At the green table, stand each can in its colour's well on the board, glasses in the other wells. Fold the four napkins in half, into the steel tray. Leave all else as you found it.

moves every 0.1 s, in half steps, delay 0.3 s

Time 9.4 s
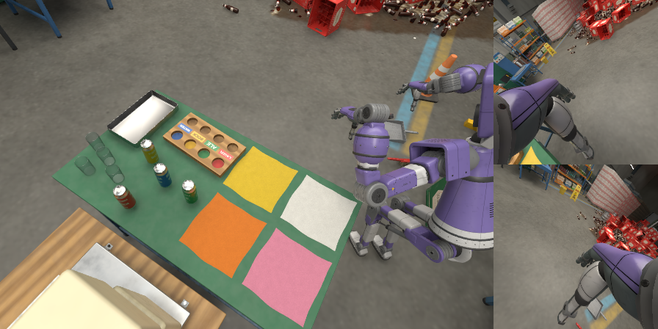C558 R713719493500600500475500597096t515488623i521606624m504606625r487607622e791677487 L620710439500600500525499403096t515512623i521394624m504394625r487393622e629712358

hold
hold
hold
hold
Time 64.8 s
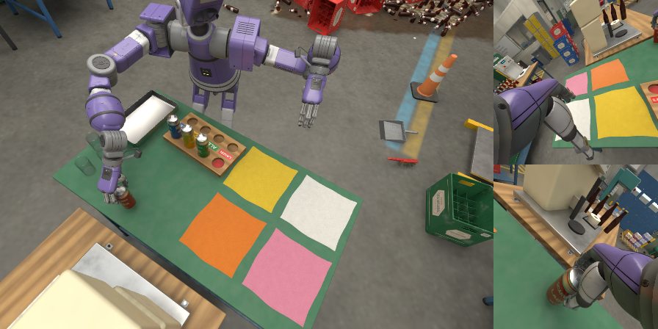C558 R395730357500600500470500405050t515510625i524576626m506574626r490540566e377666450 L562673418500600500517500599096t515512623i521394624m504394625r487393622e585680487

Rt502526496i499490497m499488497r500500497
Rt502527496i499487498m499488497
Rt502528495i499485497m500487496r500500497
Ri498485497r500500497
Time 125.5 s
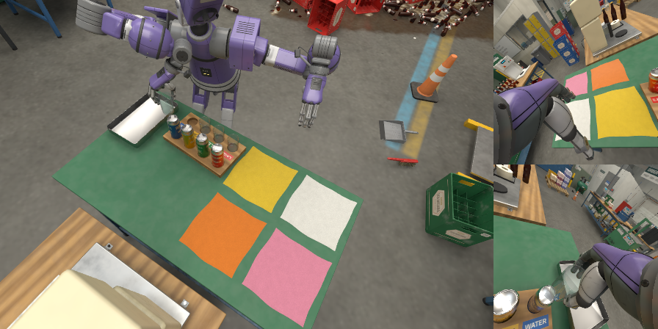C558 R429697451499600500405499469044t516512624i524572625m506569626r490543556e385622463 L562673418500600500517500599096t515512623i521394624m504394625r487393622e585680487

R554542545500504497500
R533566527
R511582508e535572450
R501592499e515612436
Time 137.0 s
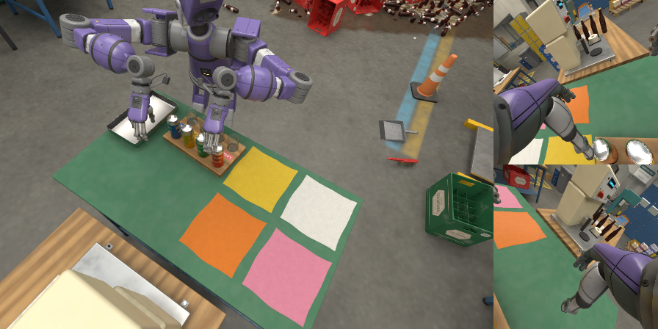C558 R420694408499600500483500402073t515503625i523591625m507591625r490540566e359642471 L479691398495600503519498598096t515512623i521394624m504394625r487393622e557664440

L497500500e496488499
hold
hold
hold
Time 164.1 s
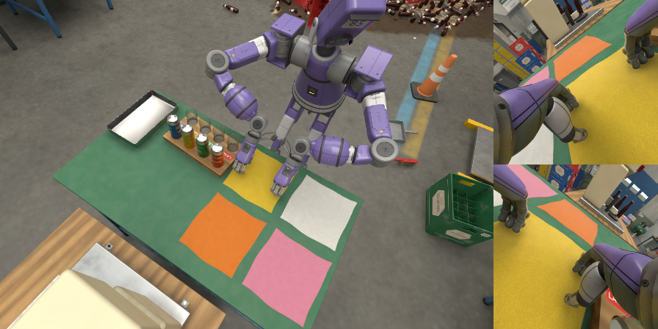C558 R515754406500600500446500416047t515516624i521578625m504578625r488579622e480673476 L550754383500600500554500584047t515484624i521422625m504422625r488421622e636688387

Lm500499500
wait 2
Rt501505500i500496500m500496500r500495500 Lt500495500i500505500m500504500r500505500
hold
Ri500496500m500495500r500495500 Lr500505500
Ri500496500r500494500 L503506500i500504500m500504500r500505500
Ri500496500m500495500r500494500 Li500505500m500504500r500505500
Rt500501500i500496500m501500500r500494500 Lt500495500i500505500m500504500r500505500
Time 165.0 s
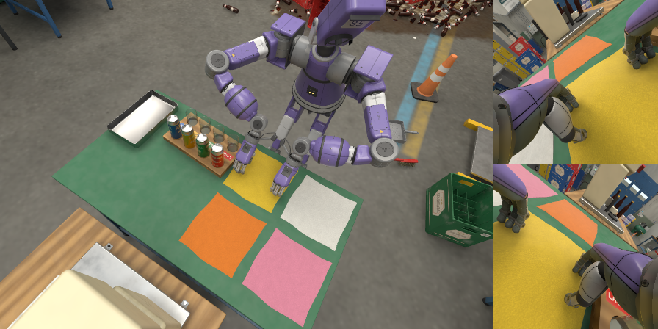C558 R515754406500600500446500416046t515515624i521575625m504577625r488576622e480673476 L550754383500600500554500584046t515484624i521423625m504423625r488425622e636689387

R500506503i500496500r500494500 Lt500496500i500505500m500504500r500505500
Ri500496500r500494500 L501508501t500496500i500505500m500504500r500505500
Ri500496500r500494500 Lt500495500i500501500m500504501r500505500
Ri500496500r500494500 Lm500504501r500505500
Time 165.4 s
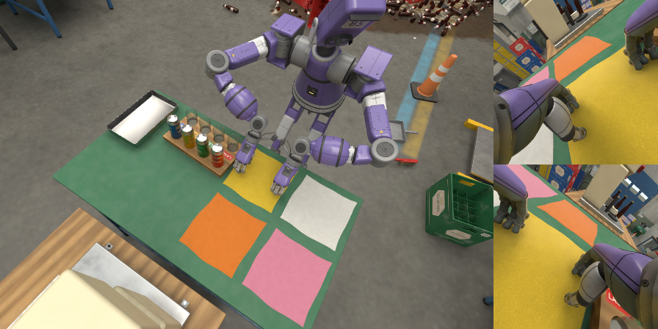C558 R515753406500600500446500416042t515516624i521570625m504576625r488569622e480673476 L550754383499600500554500584040t515481624i521424626m504428625r488430622e636689386

R500506500i500496500r500494500 Lt500494500m500505500r500505500
Ri500496500r500494500 Lt500494500m500506500r500505500
Ri500496500r500494500 L503508500t500494500m500501500r500505500
Ri500495500r500494499 Lt500493500r500505500
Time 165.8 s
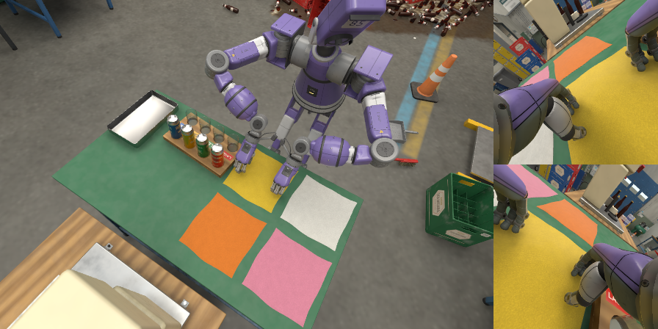C558 R515754406500600500446500416040t515517624i521566625m504577625r488561622e480673476 L550754383499600500553500584037t515480625i521424626m504432626r488437622e636689387

R501508501i500495500m499500500r500494499 Lt500493500r500505500
Ri500494500r500494500 Lt500493500r500505500
Rt501510499i500495498m500498500r500511500 L503506500t500492499r500505500
R503508503t502524495i499487495m500493498r500512500 Lt500491499r500506500
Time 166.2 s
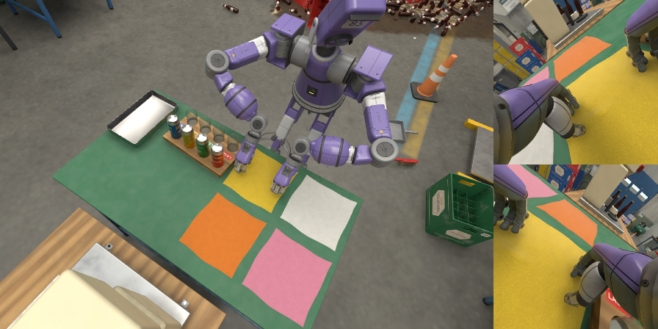C558 R515753406500600499446500416039t515516624i521563626m505576625r488554622e480673476 L550754383500600500554500584032t515476625i521425626m504432626r488443622e636689386

Rt503535489i499480491m500489497r500510500 Lt500491499r500506500
Rt503534488i499481492m500489497
Ri499488495m500491498r500498500 L500508497t500492499
Rt503516494i499488496m500494500r500496500 Lt500491499
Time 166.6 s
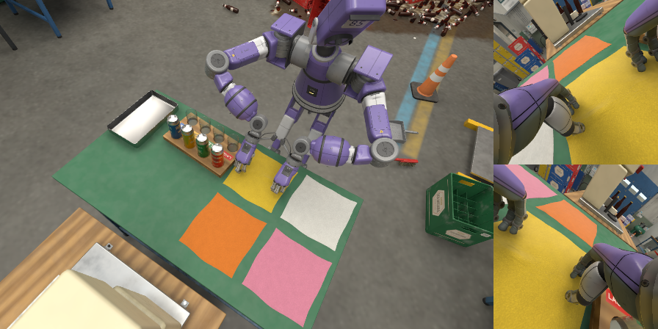C558 R515754406500600499446499416028t515523624i521559625m504574625r488559622e480673476 L551754384500600500554500584028t515472625i521425626m504432626r488449622e636688386

R499502499t503516494i499485495m500495500r500495500 L500506497
R499506499t504518493i501483494m500496500r500495500 Lt501490499
Rt504519491i498482493m500495499r500495500 Lt501489499
R503508500t505518492i496483493m500495499r500495500 Lt501490499
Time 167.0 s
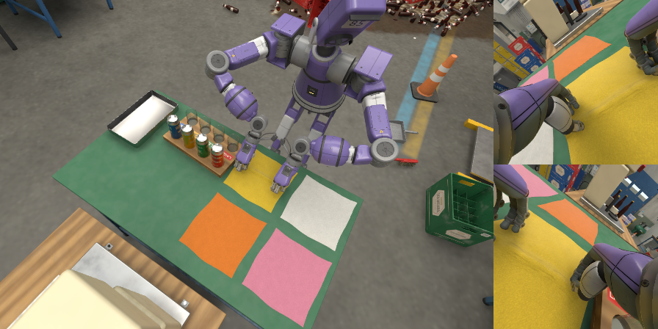C558 R515754406500600500446500416000t514542619i519550623m504562622r488560622e480673476 L551753384500600501554499584025t514469626i521425626m504433626r488453622e636688386

Ri498482492m500495500r500495500 L501508496t501487499
R499502499500500500500t504492506i500505501m500502503r500496500 L499502499500500500500
R501500499t504492506i500506502m500500503r500495500 Li500502499m500502499r499493500
Rt504494505m500498502 Lt501490496i500506499m500505499r500485500
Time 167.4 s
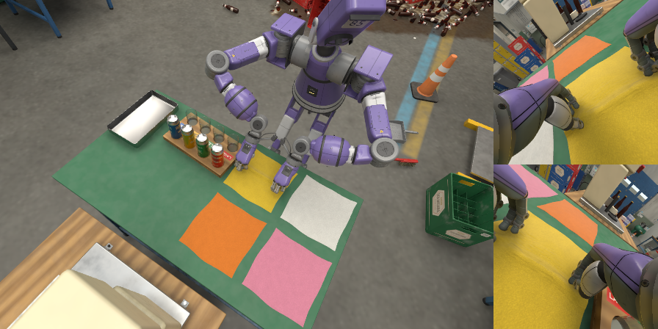C558 R515754406500600499446499416000t511547618i521546624m504557622r488554622e480673476 L551753384500600501554499584022t514466627i521425626m504433626r488453622e636688386

R500502500t504498503m500497501
Rt504500502m500496500 Lt500496498
Rt504503501m500495500 Lt501491497i500507499m500504499
Rm500495500 L500500500t502479491i500513497m500507498
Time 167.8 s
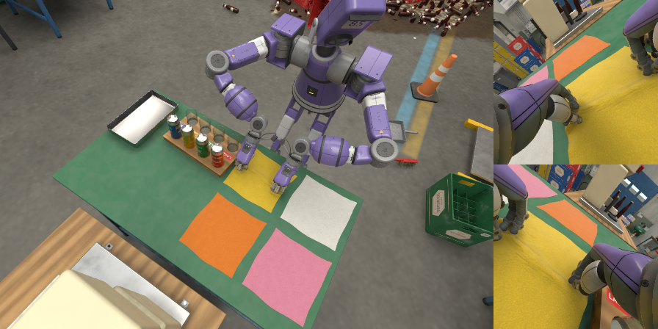C558 R515754406500600499446499416000t511545622i521549625m504557625r488548622e480673476 L550753384500600501554499584008t515454625i521427625m504435625r487447622e636688386

Rt504505499i500496499m501498499 Lt504470484i499518495m501509496
Rt505517493i499487495m501494497 Lt503476486
Rt507529485i498480491m501490495 Li499514495
Rt507532482i497478489m501489494 Lt504479488i499517495m500507498r500502500
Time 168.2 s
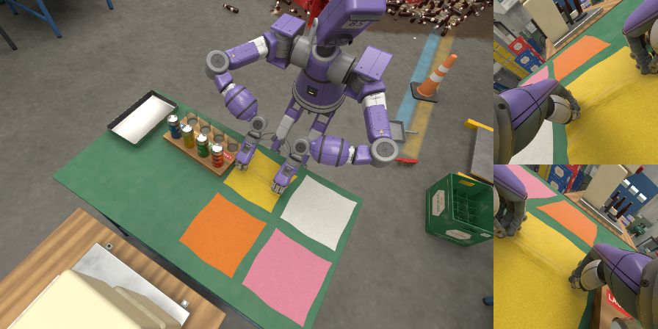C558 R515753405499600499446499416000t512545624i521551626m503554626r488547622e480673476 L550754384500600501554499584000t516445621i521435624m504440624r488438622e636688386

Rm501488494 Lt499513505i500502501m500501502r500506500
hold
Rt508528484 Li500504500m500503501r500506500
Li500506500m500504500r500506500
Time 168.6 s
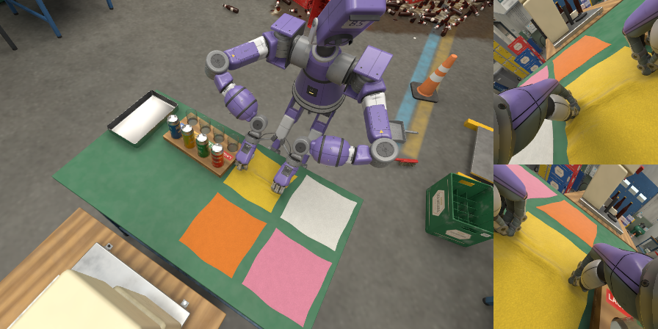C558 R515753406499600499446499416000t511550622i521547625m504555626r488547622e480673476 L550753384500600501554499584000t516440620i521434624m504442623r488438622e636688386

Li500505500m500505500r500506500
Li500505500m500505500r500506499
Li500506500m500505500r500505499
Li500506500m500506500
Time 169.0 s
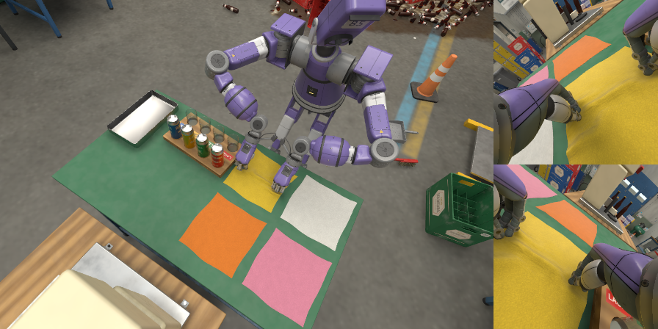C558 R514754406499600499446499416000t511550622i521546624m504555625r488547622e480673476 L550753384500600501554499584000t515452624i521438625m504445625r487446622e636688386

Li500506500r500502500
Li500507499m500505499
Li500508499
Lt500497499i500508498m500503499
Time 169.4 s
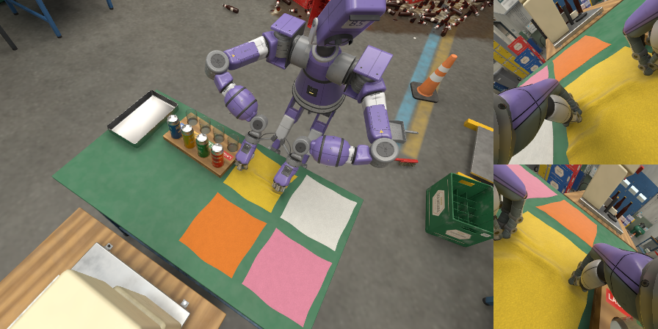C558 R514754406499600499446499416000t511550622i521546624m504555625r488547622e480673476 L550753384500600501554499584000t515455625i521443626m504449626r487452621e636688386

Lt501488496i499507497m501504498
Lt502474490i498513494m501508496
Lt504462481i497520490m502511493
Lt505462480i497522489m501512493
